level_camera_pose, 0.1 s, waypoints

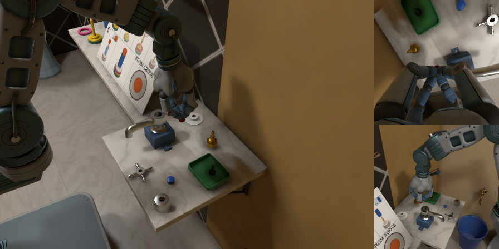R -11 586 660, 16 99 1, -78 12 61, 2, tips 0 -11 157, 10 0 157, 0 10 157, -11 0 157. Camera 705, 1 69 72, 100 -1 0
R497646415516599501422512561002t500500500i500500500m500500500r500500500

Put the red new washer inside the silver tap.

R489640416512599502413509548000t500510495i483500490m500482489r516500491
